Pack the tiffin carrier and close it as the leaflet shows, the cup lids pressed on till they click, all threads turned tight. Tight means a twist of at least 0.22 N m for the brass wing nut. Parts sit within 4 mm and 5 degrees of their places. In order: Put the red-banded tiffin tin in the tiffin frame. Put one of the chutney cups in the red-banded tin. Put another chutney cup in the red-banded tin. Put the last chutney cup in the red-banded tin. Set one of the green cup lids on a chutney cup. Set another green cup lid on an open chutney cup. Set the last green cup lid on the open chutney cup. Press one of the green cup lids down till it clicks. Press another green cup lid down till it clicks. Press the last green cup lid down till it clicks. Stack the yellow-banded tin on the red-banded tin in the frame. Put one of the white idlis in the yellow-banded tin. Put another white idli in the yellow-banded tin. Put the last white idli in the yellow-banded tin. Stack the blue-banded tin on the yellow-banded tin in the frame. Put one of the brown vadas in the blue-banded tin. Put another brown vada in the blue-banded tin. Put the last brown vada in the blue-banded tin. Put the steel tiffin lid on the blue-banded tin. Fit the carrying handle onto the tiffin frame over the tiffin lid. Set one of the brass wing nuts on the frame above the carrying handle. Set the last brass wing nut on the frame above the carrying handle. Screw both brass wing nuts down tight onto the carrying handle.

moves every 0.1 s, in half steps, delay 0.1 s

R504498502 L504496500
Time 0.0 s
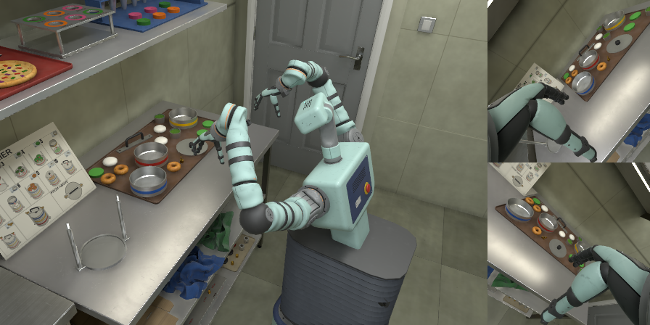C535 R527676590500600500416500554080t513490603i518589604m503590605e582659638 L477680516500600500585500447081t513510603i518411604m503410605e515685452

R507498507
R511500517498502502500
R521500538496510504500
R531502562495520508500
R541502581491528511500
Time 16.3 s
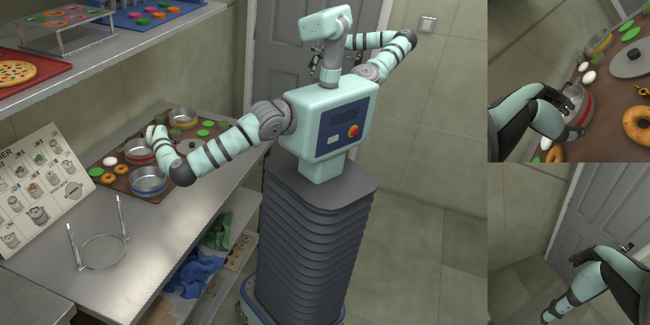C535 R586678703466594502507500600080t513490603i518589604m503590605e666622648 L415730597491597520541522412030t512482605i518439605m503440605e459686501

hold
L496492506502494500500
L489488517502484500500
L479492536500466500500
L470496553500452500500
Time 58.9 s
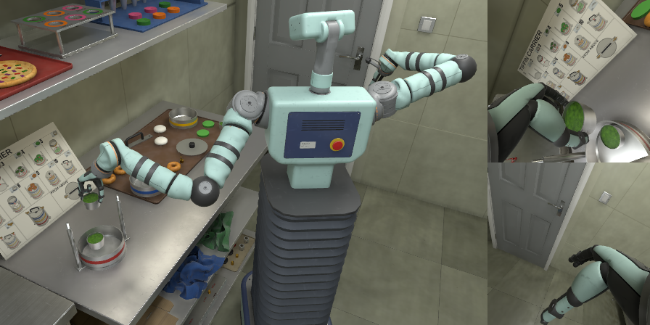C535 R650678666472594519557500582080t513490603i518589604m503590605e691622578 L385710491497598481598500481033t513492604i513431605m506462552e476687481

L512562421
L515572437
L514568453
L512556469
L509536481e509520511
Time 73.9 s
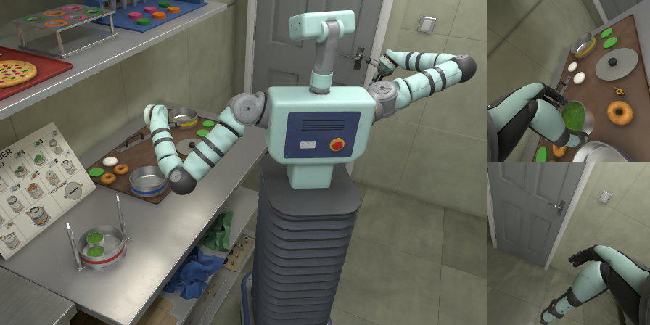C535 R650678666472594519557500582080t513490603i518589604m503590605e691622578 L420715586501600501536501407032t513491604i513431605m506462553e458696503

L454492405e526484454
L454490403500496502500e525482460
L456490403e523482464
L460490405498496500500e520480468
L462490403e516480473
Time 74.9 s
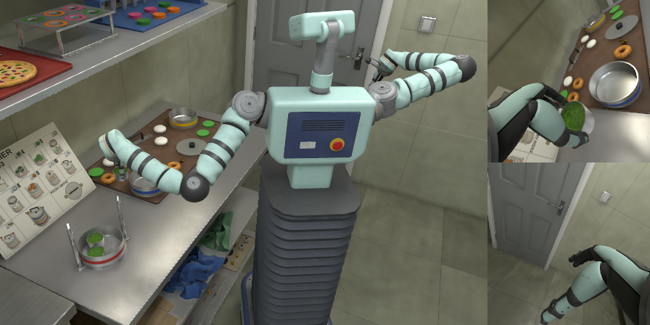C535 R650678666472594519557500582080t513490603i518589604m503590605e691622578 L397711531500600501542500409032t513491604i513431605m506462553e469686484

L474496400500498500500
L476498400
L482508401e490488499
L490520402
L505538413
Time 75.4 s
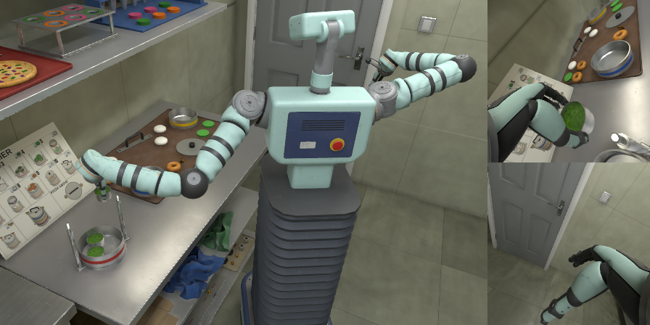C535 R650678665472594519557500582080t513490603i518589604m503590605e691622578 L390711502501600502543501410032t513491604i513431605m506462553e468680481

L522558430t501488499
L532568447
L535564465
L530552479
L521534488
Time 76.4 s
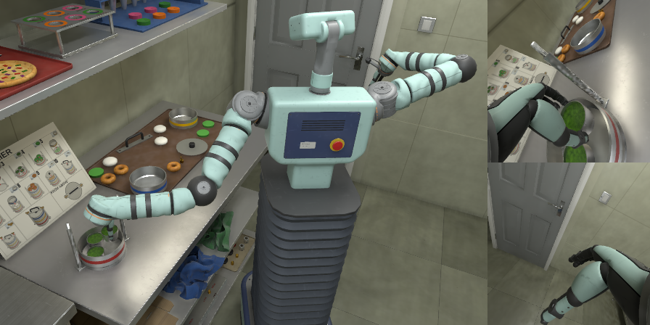C535 R650678665472594520557500582080t513490603i518589604m503590605e691622578 L399732482500600500543500410032t513491604i513431605m506462553e474687482

hold
L500496504
L500496506
hold
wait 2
L500506500
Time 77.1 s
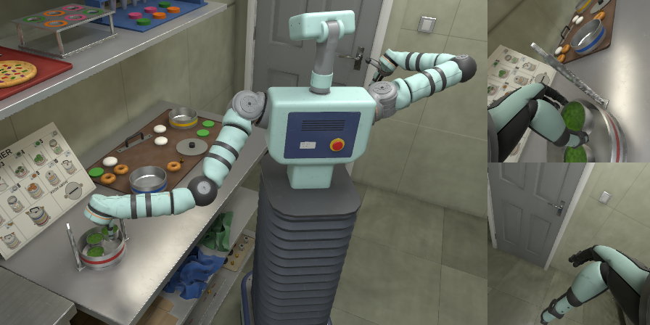C535 R650678665472594520557500582080t513490603i518589604m503590605e691622578 L399732483500600500543500410032t513491604i513431605m506462553e475687482

L500518500
L502534502500498500500
L504544502
L502542500
L500534500498500502500
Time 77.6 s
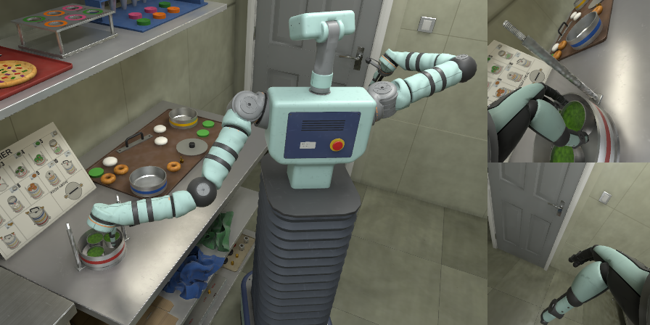C535 R650678665472594520557500582080t513490603i518589604m503590605e691622578 L400741482501600501543500410032t513491604i513431605m506462553e474690484

L500522502
L500512502t501491499i500508499
Lt500497500i500503500
Lt500501500i500499500
Lt500502500i500499500
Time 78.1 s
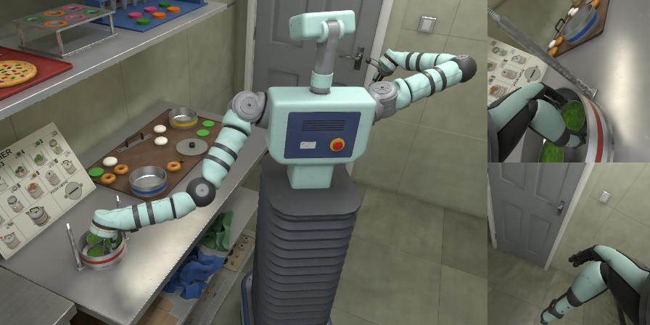C535 R650678666472594519557500582080t513490603i518589604m503590605e691622578 L399746482499600500543500410033t513492604i513430605m506462553e473692486

Lt500502500i500498500
Lt500502500i500498500
Lt500503500i500497500
Lm500501503
Lm500501506
Lm500502506
Lm500500506
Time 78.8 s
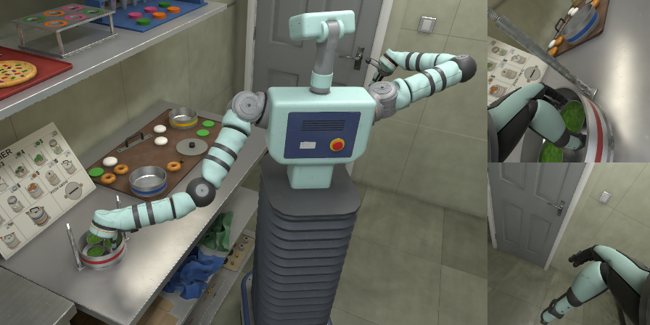C535 R650678665472594520557500582080t513490603i518589604m503590605e691622578 L399746482500600500543500410038t512496604i513426605m506463555e473692486

hold
Lm500499503
hold
hold
L500486502
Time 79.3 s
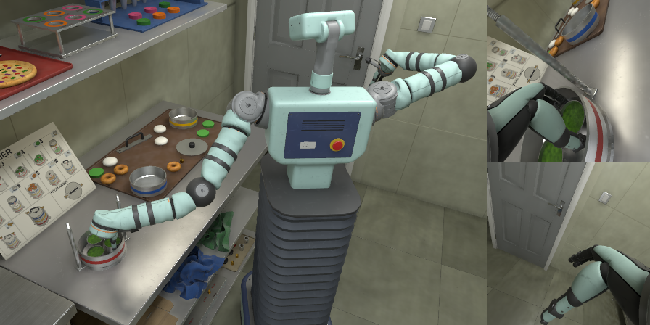C535 R650678665472594520557500582080t513490603i518589604m503590605e691622578 L399746482500600500543500410039t513496604i513426605m506463562e473692486

L502470502
L502448502e509490487
L500426500t500502500i500497500e509480481
L502408504t500507500i500492500
L505396510502500498500i500493500
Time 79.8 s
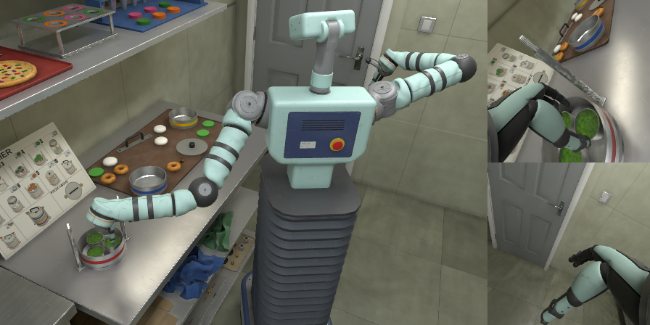C535 R650678665472594520557500582080t513490603i518589604m503590605e691622578 L399733482499600500543500410040t513497604i513425605m506463562e475689483

L507394517502498498500
L510398529502498498500e508472479
L518414549504498496500e508498495
L526432568504498494500e510508499
L529458586504496494500
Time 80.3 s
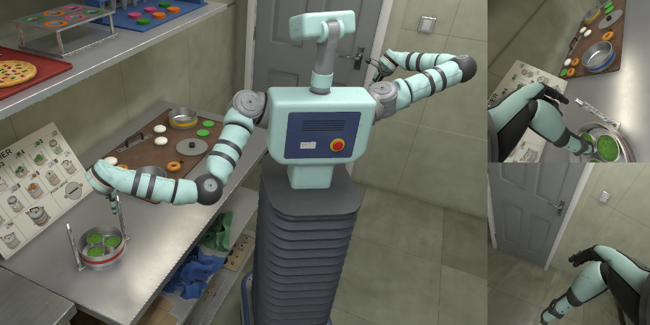C535 R650678665472594520557500582080t513490603i518589604m503590605e691622578 L403707491502600501545500411050t513503604i513419605m506463562e479681476

L532482600504496496500
L534500604504498496500e515524509
L534510604505498494500e509530515
L532514604505496492500e503530518
L530518604503496492500
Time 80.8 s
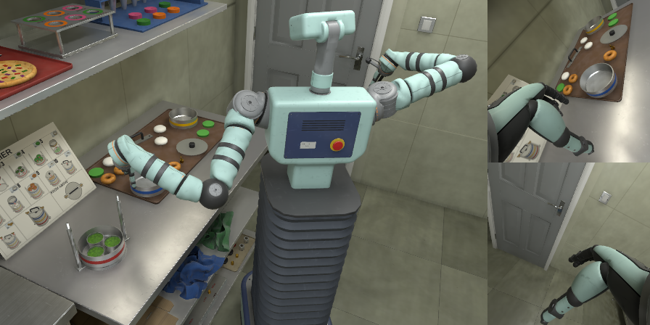C535 R650678666472594520557500582080t513490603i518589604m503590605e691622578 L412705518507600503548499412050t513503604i513419605m506463562e483686477

L530520602504496494500
L530520602505496494500e492534527
L530520604505496494500e487536533
L528520602505496494500e483532535
L528518600505496494500
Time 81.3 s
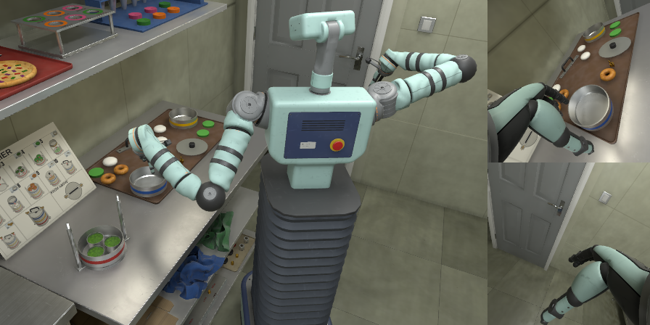C535 R650678666472594520557500582080t513490603i518589604m503590605e691622578 L421711547513599506552498414050t513503604i513419605m506463562e481694484

L528518600504496494500
L530516602504496494500
L530516600505496494500
L528516600505496494500
L528514600504496494500e471532565
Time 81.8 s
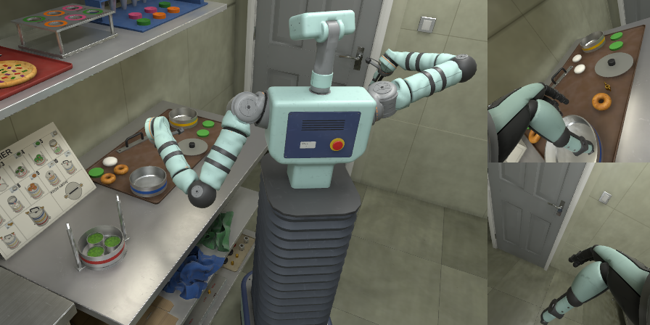C535 R650678666472594519557500582080t513490603i518589604m503590605e691622578 L429716575519598510555498417050t513503604i513419605m506463562e473701495

L528512600504494494500e476534572
L526510600506494496500e478532576
L528510600506494496500e482530578
L530510600504494496500e489528583
L528508600504494496500e493524587
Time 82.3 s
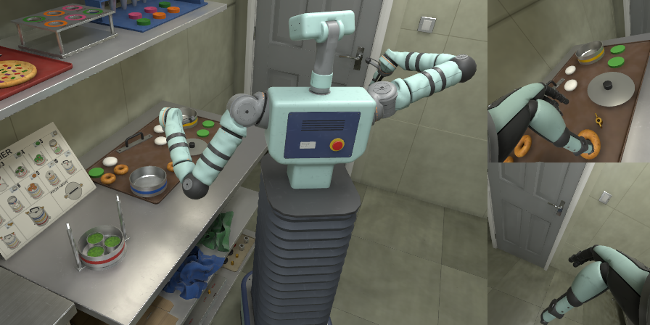C535 R650678666472594519557500582080t513490603i518589604m503590605e691622578 L437721604523596514560498420050t513503604i513419605m506463562e466710515

L528508600506494498500e499522588
L528508600506494498500e505520588
L528508600504496496500e509514590
L528506600504496498500e513510589
L528506598506494498500
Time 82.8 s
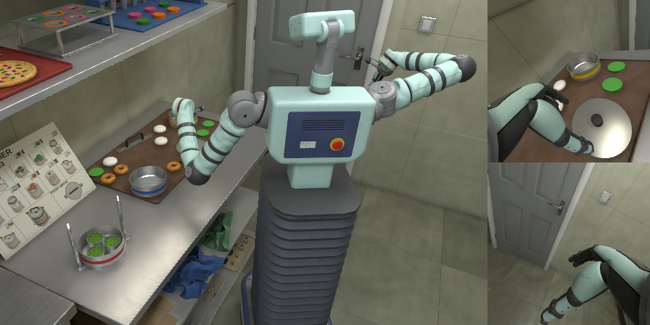C535 R650678666472594519557500582080t513490603i518589604m503590605e691622578 L445723633526595519563498423050t513503604i513419605m506463562e465715540

L528506598506494498500
L528506598504494498500
L528506598504494498500
L528508600506496498500
L526510600506496498500
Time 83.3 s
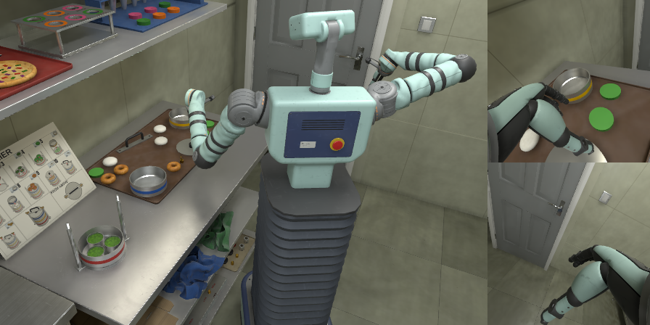C535 R650678666472594519557500582080t513490603i518589604m503590605e691622578 L453726662527594523567499426050t513503604i513419605m506463562e470714565

L528512598504496496500
L528516596504496496500
L525522592506496498500
L520532577
L516542555504498498500
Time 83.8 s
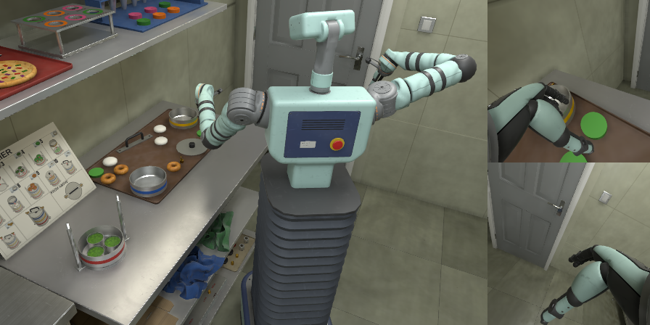C535 R650678666472594519557500582080t513490603i518589604m503590605e691622578 L461731689528592527570499428050t513503604i513419605m506463562e475706587

L508538529
L503528510502498500500
L500516500
hold
hold
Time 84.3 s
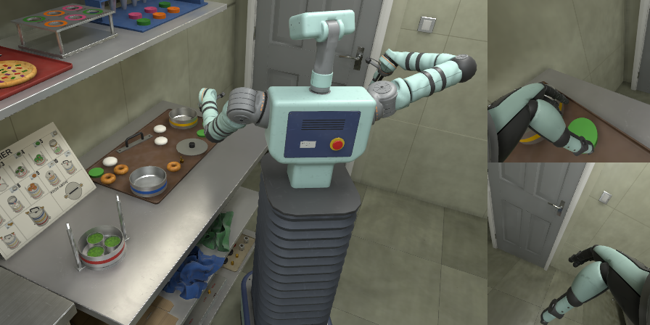C535 R650678666472594519557500582080t513490603i518589604m503590605e691622577 L463739696529591529571500429050t513503604i513419605m506463562e478703593

hold
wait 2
L498498496
L498498494
hold
hold
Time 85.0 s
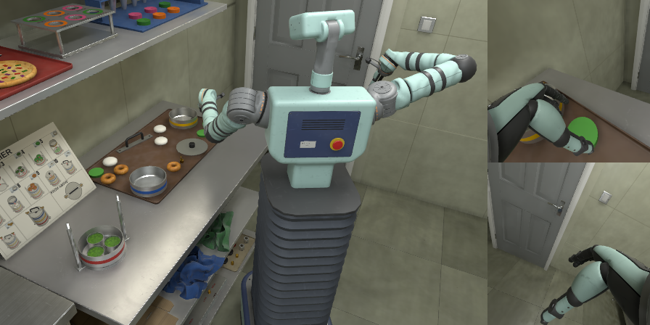C535 R650678666472594519557500582080t513490603i518589604m503590605e691622577 L462739695529591529571500429050t513503604i513419605m506463562e478703593

L500498498
L500500498
L500506498
L500516498
L500530498
L500538498
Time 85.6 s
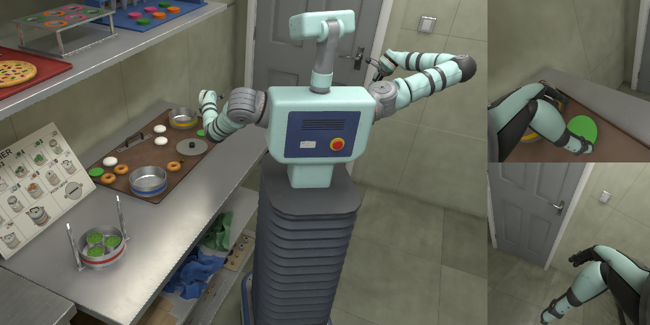C535 R650678666472594519557500582080t513490603i518589604m503590605e691622577 L462741695529591529571500429050t513503604i513419605m506463562e478703593

L498538498
L498530496
L500520496
L500510498
L500502498
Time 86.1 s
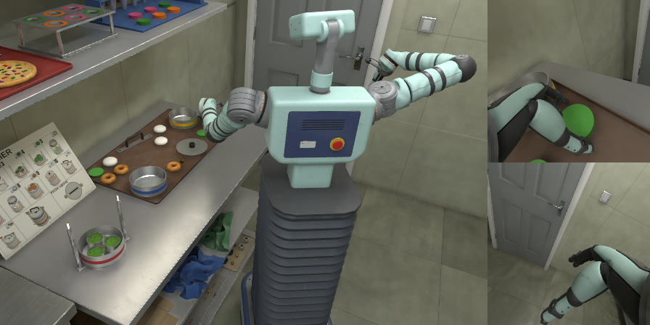C535 R650678666472594519557500582080t513490603i518589604m503590605e691622577 L462751695529591529571500429050t513503604i513419605m506463562e479703593

L500498498
Lt500496500i500503500
Lt500494500i500505500
hold
Lt500495500i500505500
Lt500495500i500505500
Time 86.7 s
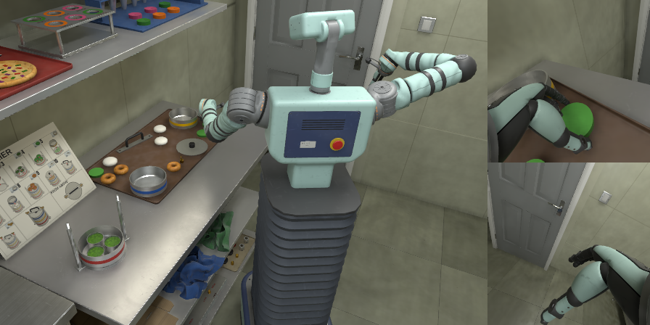C535 R650678666472594519557500582080t513490603i518589604m503590605e691622577 L462752695529591529571500429042t513498604i513423605m506463562e479703594

Lt500495500i500505500
Lt500500501i500501500
Lt500496500i500504500
Lt500492500i500508500m500500498
Lt501488500i501511500m500500497
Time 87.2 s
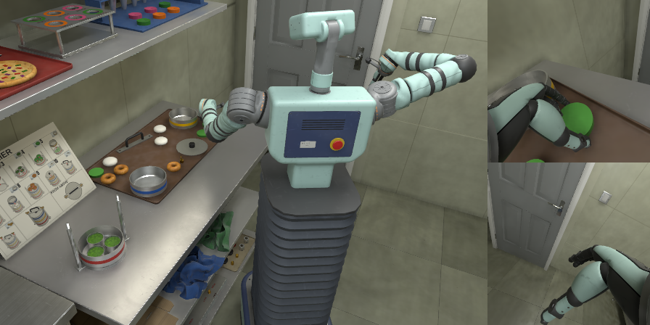C535 R650678666472594519557500582080t513490603i518589604m503590605e691622577 L462752695529591529571500429038t513496605i513426605m506463562e479703594

hold
Lt501488500i501512500m500500497
Lm500500497
Lt500489499
Lm500500497
L500496498
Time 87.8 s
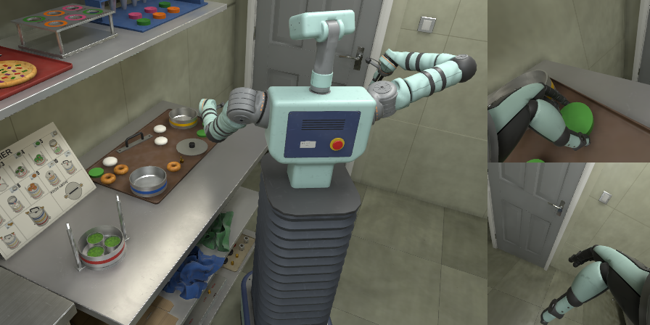C535 R650678666472594519557500582080t513490603i518589604m503590605e691622577 L462752695529591529571500429037t513494605i513427605m506463557e479703594

L500486498
L500470496m500500498
L498448494
L495428490
L488418473
